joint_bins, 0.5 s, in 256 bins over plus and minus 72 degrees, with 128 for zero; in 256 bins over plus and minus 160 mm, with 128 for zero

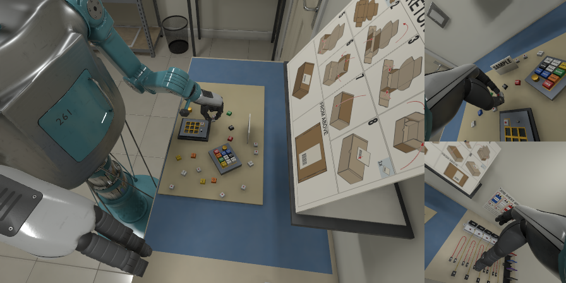R joints 126 54 -80 97 -92 97 -137, 472 -287 529, 0 0 -100, 100 0 0, 96, tips 15 -12 123, 21 106 124, 4 106 125. L joints 11 13 -19 123 -16 -103 50, 422 243 106, 1 1 -100, -81 -59 -1, 2, tips 15 -35 124, 16 -59 125, 7 -45 63. Torso joints 405. Base. Camera 628 -307 818, -20 52 -83, 95 32 -3

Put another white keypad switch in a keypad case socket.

128 128 128 128 128 128 128 255 128 128 128 128 128 128 128 128 128 97 144 122 142 138 158 121 0 128 128 128 128 128 128 128 128 128 129 128 128 128
